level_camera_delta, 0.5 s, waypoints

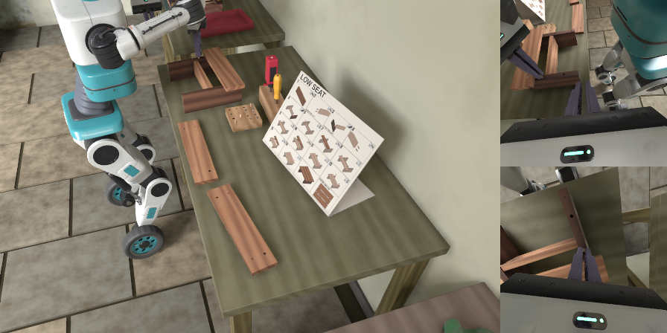R -229 886 1634, 0 100 0, 10 0 100, 6. L -421 825 1667, 26 71 -65, -93 0 -37, 10. Base. Camera 998, 0 70 71, 100 0 0

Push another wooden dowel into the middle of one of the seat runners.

R500525499500500500494 L500500500 B500500500
